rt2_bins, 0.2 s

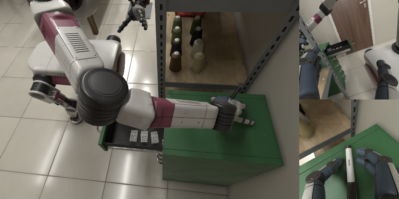R 787 -328 127, 36 60 -71, 87 -49 3, 33, tips 0 -26 145, 23 24 147, 0 25 147, -23 103 128. L 344 87 154, -12 -99 -7, -92 14 -37, 126, tips 0 76 145, 23 -74 147, 0 -74 147, -23 -74 147. Camera 560 -707 747, -11 52 -85, 99 11 -6

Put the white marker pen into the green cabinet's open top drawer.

0 128 128 124 128 128 128 189 128 128 128 128 128 128 128 128 128 128 128 128 128 128 128 128 128 128 0 128 128 128 128 128 128 128 128 128 128 128 128
